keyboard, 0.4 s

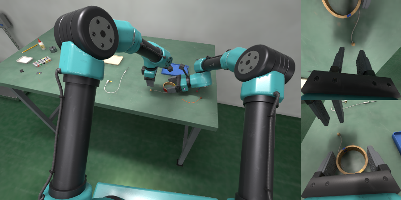R 116 618 633, -91 39 16, 17 0 98, 74. L 4 578 619, 0 100 0, -21 0 -98, 33. Camera 1497, 0 77 64, 100 0 0

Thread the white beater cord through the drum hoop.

R> d1 r10 s1 x6 L> d3 s1
